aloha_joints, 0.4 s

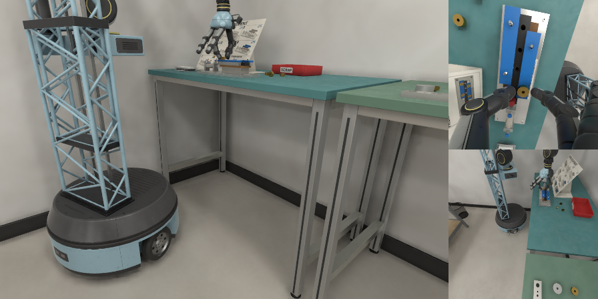R joints 38 21 -16 124 10 36 132, 382 -409 945, 0 0 -100, -97 23 0, 30, tips 0 -28 176, 30 125 157, 0 25 178, -30 125 157. Torso joints 480. Base. Camera -734 -1065 951, 81 47 -35, 50 -86 1
[0.658, 0.373, -0.284, 2.162, 0.176, 0.623, 2.307, 0.19, 0.000, -0.028, 0.176, 0.030, 0.125, 0.157, 0.000, 0.025, 0.178, -0.030, 0.125, 0.157, 0.480, 0.000, 0.000, 0.000]

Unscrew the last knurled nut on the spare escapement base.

[0.658, 0.372, -0.284, 2.163, 0.175, 0.623, 2.307, 0.04, 0.000, -0.023, 0.176, 0.030, 0.126, 0.156, 0.000, 0.015, 0.178, -0.030, 0.127, 0.156, 0.480, 0.000, 0.000, 0.000]
